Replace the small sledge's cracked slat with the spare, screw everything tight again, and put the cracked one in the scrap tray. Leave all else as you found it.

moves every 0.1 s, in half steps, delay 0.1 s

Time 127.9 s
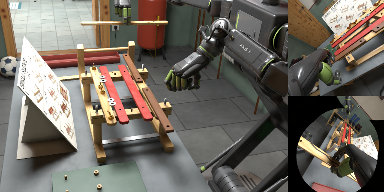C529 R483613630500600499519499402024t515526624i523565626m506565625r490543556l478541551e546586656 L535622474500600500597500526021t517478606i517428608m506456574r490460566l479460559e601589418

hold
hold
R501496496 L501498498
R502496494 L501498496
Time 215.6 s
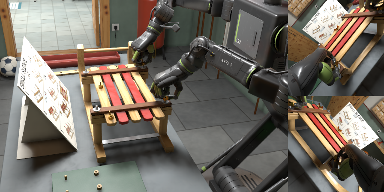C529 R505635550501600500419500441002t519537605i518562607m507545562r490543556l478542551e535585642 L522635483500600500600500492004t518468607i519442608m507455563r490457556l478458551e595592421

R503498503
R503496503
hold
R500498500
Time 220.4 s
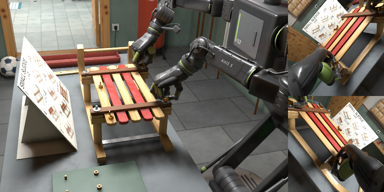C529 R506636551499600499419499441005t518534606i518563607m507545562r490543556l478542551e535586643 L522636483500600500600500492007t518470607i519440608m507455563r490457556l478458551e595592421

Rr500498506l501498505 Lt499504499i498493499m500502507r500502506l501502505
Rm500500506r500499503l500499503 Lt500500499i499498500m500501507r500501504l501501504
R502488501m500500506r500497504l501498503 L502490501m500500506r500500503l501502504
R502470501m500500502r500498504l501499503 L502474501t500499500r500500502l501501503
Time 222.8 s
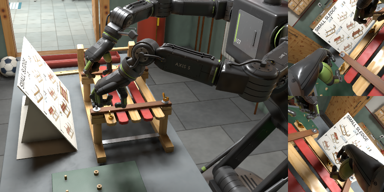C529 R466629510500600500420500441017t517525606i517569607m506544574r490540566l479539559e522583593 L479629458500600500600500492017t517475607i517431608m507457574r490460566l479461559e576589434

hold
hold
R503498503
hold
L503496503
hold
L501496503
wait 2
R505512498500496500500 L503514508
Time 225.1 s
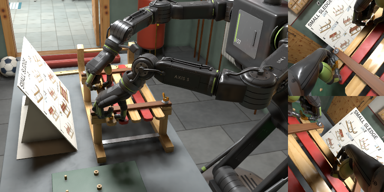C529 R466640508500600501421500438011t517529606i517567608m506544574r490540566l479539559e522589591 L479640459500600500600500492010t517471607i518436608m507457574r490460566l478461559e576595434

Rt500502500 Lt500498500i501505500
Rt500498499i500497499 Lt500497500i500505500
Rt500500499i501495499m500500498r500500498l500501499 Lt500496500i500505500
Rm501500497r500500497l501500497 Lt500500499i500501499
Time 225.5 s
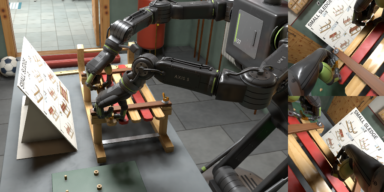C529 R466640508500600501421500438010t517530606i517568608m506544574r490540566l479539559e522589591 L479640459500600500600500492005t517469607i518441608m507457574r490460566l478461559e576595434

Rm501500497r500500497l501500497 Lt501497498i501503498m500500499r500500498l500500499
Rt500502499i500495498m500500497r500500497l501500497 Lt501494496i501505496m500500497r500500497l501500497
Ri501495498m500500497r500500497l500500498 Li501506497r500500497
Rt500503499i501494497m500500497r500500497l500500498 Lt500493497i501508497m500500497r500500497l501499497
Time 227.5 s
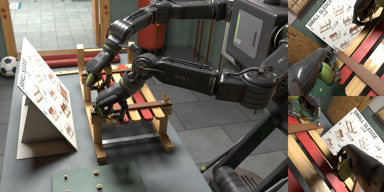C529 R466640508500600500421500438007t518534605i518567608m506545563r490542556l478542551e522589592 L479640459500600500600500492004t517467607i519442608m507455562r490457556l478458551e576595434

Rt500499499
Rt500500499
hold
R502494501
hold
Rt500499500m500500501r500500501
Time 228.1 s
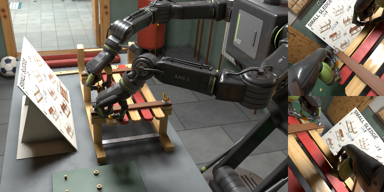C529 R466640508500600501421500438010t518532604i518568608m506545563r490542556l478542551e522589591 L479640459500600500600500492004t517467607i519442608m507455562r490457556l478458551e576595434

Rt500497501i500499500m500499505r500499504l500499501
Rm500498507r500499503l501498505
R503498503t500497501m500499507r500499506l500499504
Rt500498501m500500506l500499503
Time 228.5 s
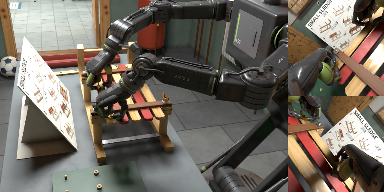C529 R466640508500600501421500438011t518529605i518567608m506543569r490540560l479540554e522589591 L479640459500600500600500492004t517467607i519442608m507455562r490457556l478458551e576595434

Rr500500504l500500502
Rr500500502
Rr500500502l500500502
R501498503
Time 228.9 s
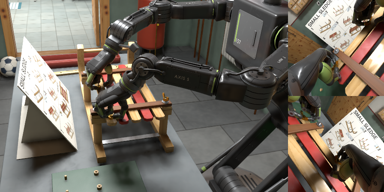C529 R467640508500600501421500438012t518528606i518567608m506544573r490540564l478540557e522589592 L479640459500600500600500492004t517467607i519442608m507455562r490457556l478458551e576595434

hold
Rt500504500i500495500m500500501r500500501l501499502
hold
Rt500504500i500495500
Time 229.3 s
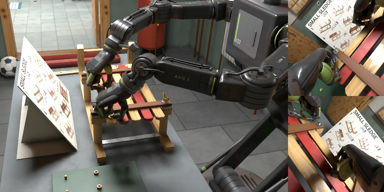C529 R466640508500600501421500438009t518529606i518564608m506544574r490540566l479539559e522589592 L479640459500600500600500492004t517467607i519442608m507455562r490457556l478458551e576595434

Ri501495500
Rt500502500i501495500
Rt500502500i501495500 Lt502494497
Rt500499499i500499499
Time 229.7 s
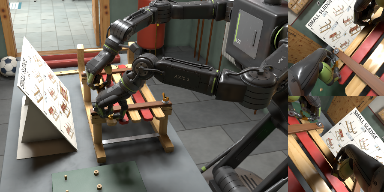C529 R466640508500600501421500438004t518532606i519559608m506544574r490540566l479539559e522589592 L479640459500600500600500492004t517467607i519442608m507455562r490457556l478458551e576595434

Rt500502498i500497497m500500498r500500498l500501498
Rt501505497i501495496m500500497r500500497l501500497
Rt501506498m500500497r500500497l501500497
Rt500504499i501495498m500500497r500500497l501500497
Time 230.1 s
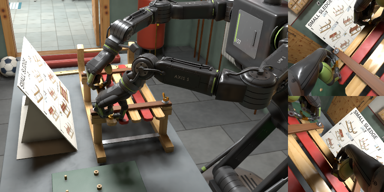C529 R466640508500600501421500438003t518533605i518559608m506544572r490540564l479539557e522589592 L479640459500600500600500492004t518467607i519442608m507455562r490457556l478458551e576595434

R501492503t499501500i500496499m500500497r500500497 L503494503
R501488503m500500497r500500497l500500498 L503490503
R503482503t500501499m500500497r500501498l500501499 L502482501
R503476503i501496498m500500497l500501499 L502474501
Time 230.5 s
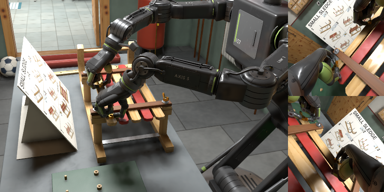C529 R466639508500600501421500438003t518533606i518559608m507544568r491540560l479539554e522589592 L479639459500600500600500492004t518467607i519442608m507455562r490457556l478458551e576594434

R502466501 L501470503
R501458503r499501499 L501468503
R494460515 L499468504
R484468530 L495470507
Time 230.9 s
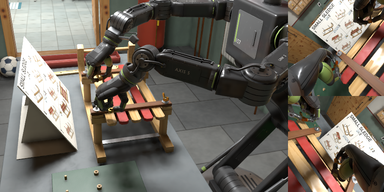C529 R466631509500600501421500438003t518533606i518559608m507544566r490541559l479540554e522586592 L479633459500600500600500492004t518467607i519442608m507455562r490457556l478458551e576592434

R473484549500502500500 L487474517
R464494567498504499500 L479482522
R460500572 L471492525
R461500569500502500500e500500528 L470496527
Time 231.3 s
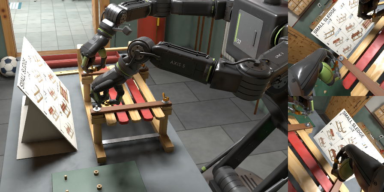C529 R458628522500600500420500440003t518533606i518559608m507544566r490541559l479540554e522586599 L474629463500600500600500492004t519467607i519442608m507455562r490457556l478458551e571590439

R467498558500502500500 L474498524
R473496549 L478498519
R481500538 L484498515
R487498527500502500500 L489496513
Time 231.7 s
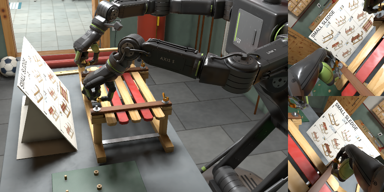C529 R451629532500600500420500440003t518533606i518559608m507544566r490541559l479540554e522585603 L469629467501600500600499492004t519467607i519442608m507455562r490457556l478458551e567589444

R494498515 L495498507
hold
hold
hold
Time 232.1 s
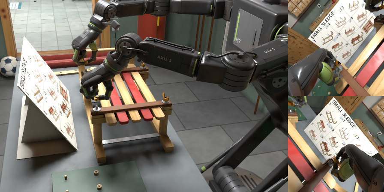C529 R449629535500600500419500441003t518533606i518559608m507544566r490541559l479540554e522586604 L467629468500600500600500492004t519467607i519442608m507455562r490457556l478458551e565589446

hold
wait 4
L503496499
hold
hold
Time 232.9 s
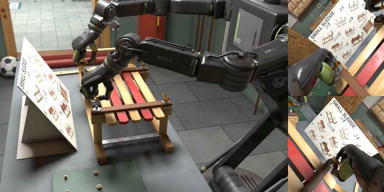C529 R449629535500600500419500441003t518533606i518559608m507544566r490541559l479540554e522586604 L467629468500600500600500492004t519467607i519442608m507455562r490457556l478458551e565589446

hold
R520500493499508502500
R539500481499516502500
R550500476500522500500t500501500i501495497
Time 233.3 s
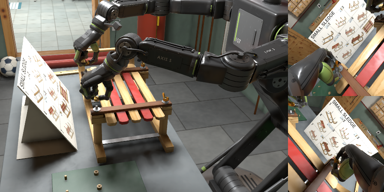C529 R452629533500600500417500444003t518533606i518559608m507544566r490541559l479540554e522586605 L467629468500600500600500492004t519467607i519442608m507455562r490457556l478458551e565589446

R555500474500524500500t500502500m500501499r500501499l500501499
R556504472502524501500t500503499i501494496r500501498e500488494
R556504472500524500500i501493496m500501498r500501498l500501498e499486487
R553508473500522500500t500504498r500501498
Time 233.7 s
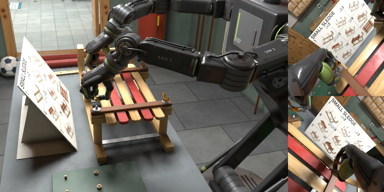C529 R464630527499600500408499460004t518533606i518559608m507545565r490542558l478541553e522584607 L467629468500600500600500492004t519467607i519442608m507455562r490457556l478458551e565589446

R547514477500520500500t500505498i501492496m500500498
R532522484500514500500r500501499
R517538494501506498500t500504498i501493496
R507536498501502498500i501494496
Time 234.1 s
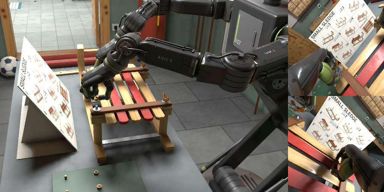C529 R472636523500600500404500472004t518533606i518559608m507545563r490543556l478542551e522585604 L467629468500600500600500492004t519467607i519442608m507455562r490457556l478458551e565590446

R502524501t500501499i501496497
R504510501m500500502r500499501l500500501
L504498501
Rm500500502r500499501l501499501 Lt500494497i501508495
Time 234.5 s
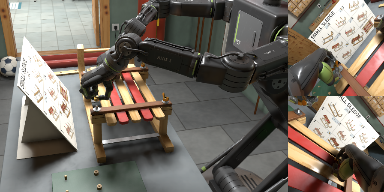C529 R473640523500600500404500473004t518533606i518559608m507545564r490542557l478542552e522587603 L467629468500600500600500492004t519467607i519442608m507455562r490457556l478458551e565590446

hold
Ri501497498r500500501l500500501
Ri500499500r500501500l500501500
Rt500499500i500501500m500500499r500500499
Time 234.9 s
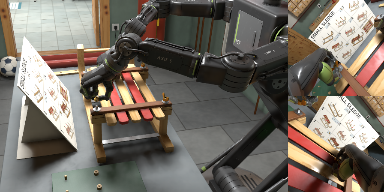C529 R473640523500600500404500473004t518533606i519559608m507545565r490542558l478541553e522587603 L467629468500600500600500492004t518467607i519442608m507455562r490457556l478458551e565590446

R502498501t500496502i499503500r500500499l500500499
Rt500494502i499505500
Rt499491501i499509499m500499504r500498503l500499502
Rt499495500m500499507r500497504l501498505
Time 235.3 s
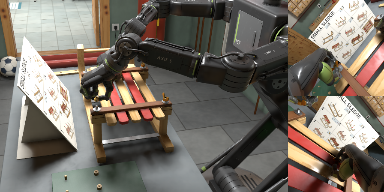C529 R473640523500600500404500473011t518528608i518564608m507545564r490542557l478541552e522587603 L467629468500600500600500492004t518467607i519442608m507455562r490457556l478458551e565590446

Rt499498499m500499507r500499506l500499504
R502494501m500500505l500500503
R502480501m500500503r500501503l500500502
R501466503500498500500r500500502
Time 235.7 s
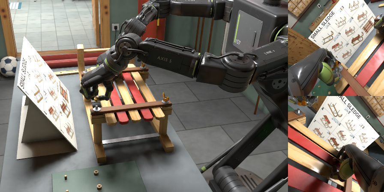C529 R473638523500600500404500473017t517524607i517570607m507543573r490540564l478540557e522586603 L467629468500600500600500492004t518467607i519442608m507455562r490457556l478458551e565590446

R501464503500490500500m500500501r500500502l500500501
R499472502500478500500l501500501
R499478502500472500500
R499484504498468499500
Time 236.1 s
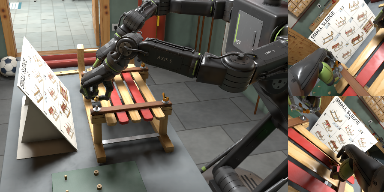C529 R472632523500600500409500459017t517524607i517570607m507543574r490540566l479540559e522584606 L467629468500600500600500492004t518467607i519442608m507455562r490457556l478458551e565590446

R499488504498466499500l500499501e501498513
R499490504500468500500e502496511 Le499496504
R499488504500468500500
R499488502498468499500
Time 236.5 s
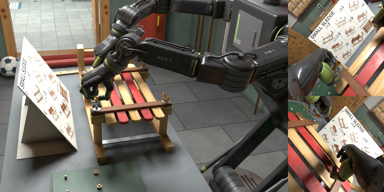C529 R471630524500600500420500440017t517524607i517570607m507543574r490540566l479539559e522584609 L467629468500600500600500492004t518467607i519442608m507455562r490457556l478458551e565589446

R499492502500470500500
R499490502499476502500
R502494501500486500500
hold
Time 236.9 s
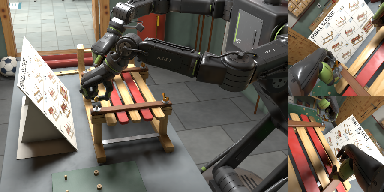C529 R471629524500600500434500425017t517524607i517570607m507543574r490540566l479539560e523585610 L467629468500600500600500492004t518467607i519442608m507455562r490457556l478458551e565589446

hold
hold
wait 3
R507514498500496500500
R510530495500494500500
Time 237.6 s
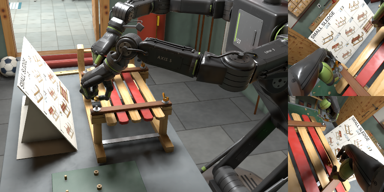C529 R471629524500600500434500425017t517524607i517570607m507543574r490540566l479539560e523585610 L467629468500600500600500492004t518467607i519442608m507455562r490457556l478458551e565589446

R510538495500494500500
R508536497
R504532500
R504524501
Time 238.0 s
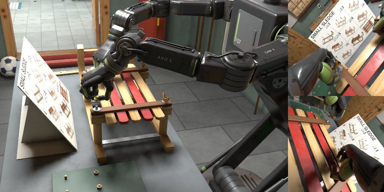C529 R472637523500600500437500422017t517524607i517570607m507543574r490540566l479539560e523590610 L467629468500600500600500492004t518467607i519442608m507455562r490457556l478458551e565589446

hold
hold
R502498501
hold
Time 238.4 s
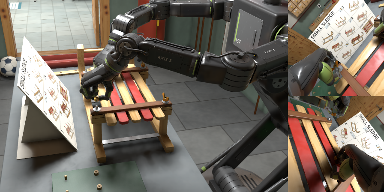C529 R472640523500600500437500422017t517524607i517570607m507543574r490540566l479539560e523591610 L467629468500600500600500492004t518467607i519442608m507455562r490457556l478458551e565589446

Rt501505500i501496501
hold
Ri500495500
Ri500495500
Rt500501500i500495500
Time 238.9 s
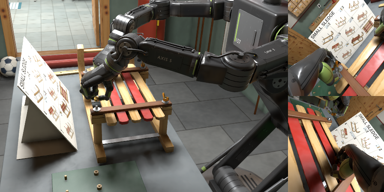C529 R472640523500600500437500422010t518529607i518565608m507543574r490540566l479539560e523591610 L467629468500600500600500492004t518467607i519442608m507455562r490457556l478458551e565589446

Rt500502499i501495500
Rt500503499i501495500
Rt500503500i501495500
Rt500499500i500499500
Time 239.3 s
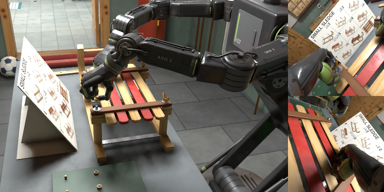C529 R472640523500600500437500422004t518532607i519559608m507543574r490540566l479539560e523591610 L467629468500600500600500492004t518467607i519442608m507455562r490457556l478458551e565589446

Rt500502498i500498498m500500499r500500499l500500499
Rt501505497i501496497m500500497r500500497l501500497
Rt501507497i501495497
Ri501494497m500500497r500500497l501501497
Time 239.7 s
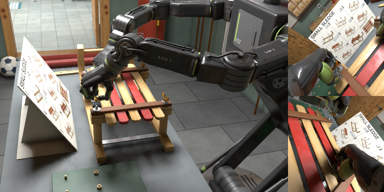C529 R472640523500600500437500422003t518533606i519559607m507544571r490540563l479539557e523591610 L467629468500600500600500492004t518467607i519442608m507455562r490457556l478458551e565589446

R502494501t500506497i501492497m500500497r500500497l501500497
R502488501m500500497l500500498
R502482501m500500497r500500497l500500498
R502474501
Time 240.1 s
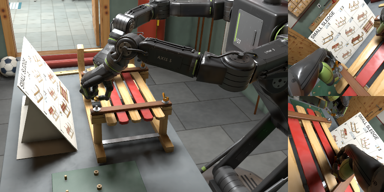C529 R472638523500600500437500422003t517533606i519559608m507544568r491540560l479539554e523590610 L467629468500600500600500492004t518467607i519442608m507455562r490457556l478458551e565589446

R502462501m500500497r500501497l500501498e499476497
R499456502
R485460511500506500500
R466470521500512500500t501506497m500501498r499501499l500501499
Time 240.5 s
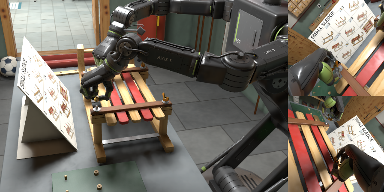C529 R472631523500600500437500423003t517533606i519559608m507544565r491541558l479540552e523586610 L467629468500600500600500492004t518467607i519442608m507455562r490457556l478458551e565589446

R446484531500518500500
R434496537500522500500
R437500536500522500500r500501499l500501499
R447500533499520502500
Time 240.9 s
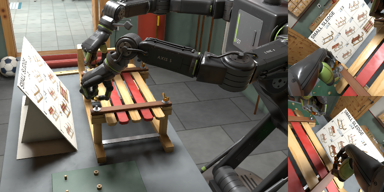C529 R457629531501600500425501434004t517533607i519559608m507545563r490542557l478541551e522585607 L467629468500600500600500492004t518467607i519442608m507455562r490457556l478458551e565589446

R460498526499516502500
R471498519501512503500
R486498510
hold
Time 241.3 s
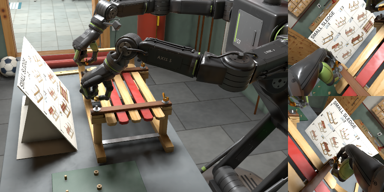C529 R450629534500600500419500441004t517533607i519559608m507545563r490542556l478542551e522585605 L467629468500600500600500492004t518467607i519442608m507455562r490457556l478458551e565589446

R502498501500500500500
hold
hold
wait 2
R503504499 L503504499
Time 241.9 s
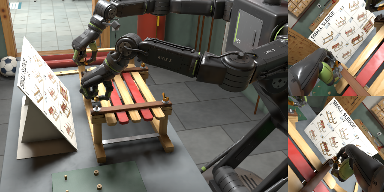C529 R449629535500600500419500441004t517533607i519559608m507545563r490542556l478542551e522585605 L467629468500600500600500492004t518467607i519442608m507455562r490457556l478458551e565589446

R503512497 L503512499
R503516497 L501516496
R503514499 L501516496
R502512501 L503514499
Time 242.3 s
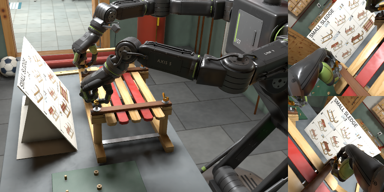C529 R449632534500600500419500441004t517533607i519559608m507545563r490542556l478542551e522587604 L467633467500600500600500492004t518467607i519442608m507455562r490457556l478458551e565591446

R502510501 L504510501
R500506500 L502506501
R501502498 L500502500
L501500498
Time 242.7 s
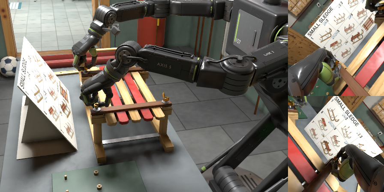C529 R449634534500600500419500441004t518533607i519559608m507545563r490542556l478542551e522588604 L467635467500600500600500492004t518467607i519442608m507455562r490457556l478458551e565592446

R503504497 L503500497
R505504498 L505500498
R506504500 L506500500
R506504502 L506500502
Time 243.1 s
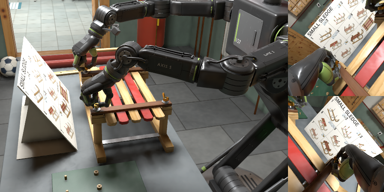C529 R449635534500600500419500441004t517533607i519559608m507545563r490542556l478542551e522588604 L467635467500600500600500492004t518467607i519442608m507455562r490457556l478458551e565592446

R505498504 L505498504
R502496505 L502496505
R499496502 L499498504t502495498
R498496499 L498498499
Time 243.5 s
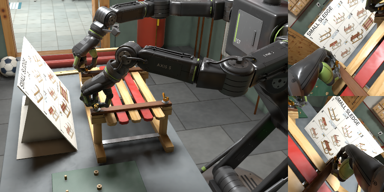C529 R449635534500600500419500441004t518533607i519558608m507545563r490542556l478542551e522588604 L467635467500600500600500492004t518467607i519442608m507455562r490457556l478458551e565592446

R499498497 L501498498
R501498498
R504498500 L504498500
hold
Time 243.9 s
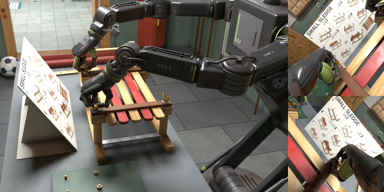C529 R449635534500600500419500441004t518533607i519558608m507545563r490542556l478542551e522588603 L467636467500600500600500492004t519468607i520443608m507455562r490457556l478458551e565593447

hold
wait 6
R504498500 L504502501
R504502500 L502504501
L502504501
